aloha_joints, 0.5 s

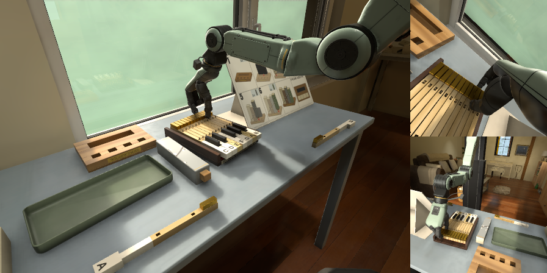R joints 11 30 69 -1 -73 2, 721 -106 56, -20 5 -98, 95 -22 -21, 21, tips 19 28 149, 20 82 150, 8 54 76, -13 46 71. Torso joints 675. Base. Camera 284 521 373, 49 -73 -47, -84 -55 -3
[0.190, 0.516, 1.199, -0.015, -1.280, 0.034, 0.18, 0.019, 0.028, 0.149, 0.020, 0.082, 0.150, 0.008, 0.054, 0.076, -0.013, 0.046, 0.071, 0.675, 0.000, 0.000, 0.000]

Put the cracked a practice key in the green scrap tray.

[0.190, 0.520, 1.293, -0.015, -1.376, 0.032, 0.05, 0.021, 0.048, 0.144, 0.023, 0.061, 0.144, 0.008, 0.054, 0.076, -0.013, 0.045, 0.071, 0.675, 0.000, 0.000, 0.000]
